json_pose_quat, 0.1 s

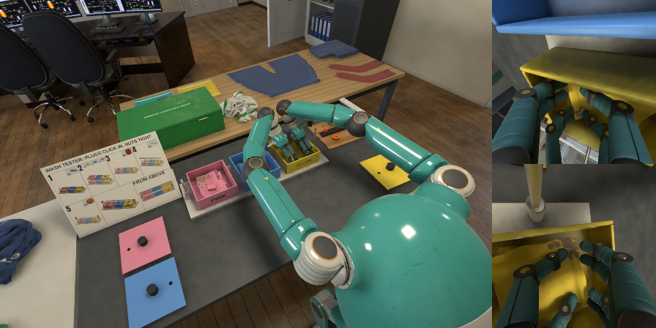R 564 -79 54, -43 -24 -87, -90 12 41, 17, tips 0 -18 145, 12 16 146, -12 16 146. L 564 2 56, -43 -29 -86, 90 -14 -40, 17, tips 0 17 146, 12 -16 147, -12 -17 147. Base. Camera -93 468 850, 66 -25 -71, -43 -90 -9
{"right": {"position": [0.564, -0.079, 0.054], "rotation": [0.247, 0.661, -0.706, -0.062], "gripper": 0.017, "thumb": [0.000, -0.018, 0.145], "index": [0.012, 0.016, 0.146], "middle": [-0.012, 0.016, 0.146]}, "left": {"position": [0.564, 0.002, 0.056], "rotation": [0.041, -0.706, -0.655, 0.264], "gripper": 0.017, "thumb": [0.000, 0.017, 0.146], "index": [0.012, -0.016, 0.147], "middle": [-0.012, -0.017, 0.147]}, "base": [0.000, 0.000, 0.000]}

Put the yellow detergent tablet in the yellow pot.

{"right": {"position": [0.562, -0.079, 0.061], "index": [0.012, 0.017, 0.146]}, "left": {"position": [0.562, 0.002, 0.062], "rotation": [0.044, -0.705, -0.656, 0.265], "gripper": 0.018, "thumb": [0.000, 0.018, 0.146], "middle": [-0.012, -0.017, 0.146]}}
